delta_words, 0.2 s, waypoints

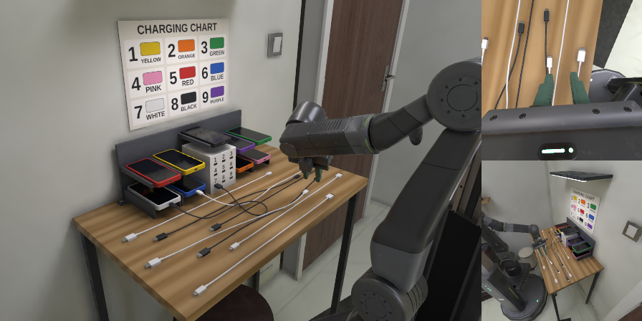R 216 447 899, 24 87 43, 87 0 -49, 26. Camera 1384, 1 41 91, 100 -2 0

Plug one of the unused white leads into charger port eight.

R right 62 down 25 away 20 cw 12 tipright 1
